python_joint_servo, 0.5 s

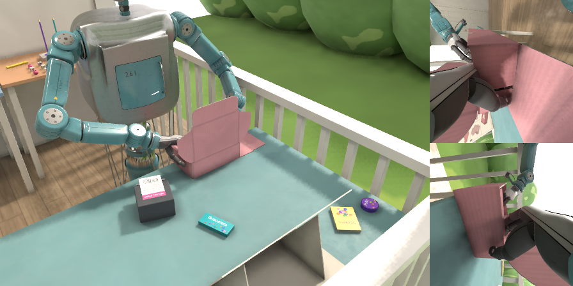R joints 61 35 -101 104 -16 -14 26, 433 19 823, 64 31 -70, -21 95 23, 41, tips 15 20 124, 21 78 126, 5 74 125. L joints -2 45 -20 106 75 -33 -104, 430 240 778, 70 -2 -72, 3 100 0, 0, tips 15 -36 124, 21 -49 125, 4 -51 124. Torso joints 318. Base. Camera 1408 -537 1628, -69 48 -55, 58 81 -2
right.servo_j([1.063, 0.603, -1.755, 1.819, -0.281, -0.252, 0.447])
right.gripper.move(0.041)
right.move_thumb(0.015, 0.020, 0.124)
right.move_index(0.021, 0.078, 0.126)
right.move_middle(0.005, 0.074, 0.125)
left.servo_j([-0.029, 0.792, -0.343, 1.852, 1.315, -0.580, -1.824])
left.gripper.move(0.000)
left.move_thumb(0.015, -0.036, 0.124)
left.move_index(0.021, -0.049, 0.125)
left.move_middle(0.004, -0.051, 0.124)
torso.move(0.318)
base.move(0.000, 0.000, 0.000)

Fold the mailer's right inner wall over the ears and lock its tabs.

right.servo_j([1.137, 0.519, -1.875, 1.882, -0.145, -0.610, 0.401])
right.gripper.move(0.038)
right.move_thumb(0.015, 0.021, 0.124)
right.move_index(0.022, 0.072, 0.126)
right.move_middle(0.004, 0.073, 0.125)
left.servo_j([-0.030, 0.785, -0.348, 1.842, 1.321, -0.572, -1.843])
left.move_thumb(0.016, -0.047, 0.121)
left.move_index(0.021, -0.043, 0.123)
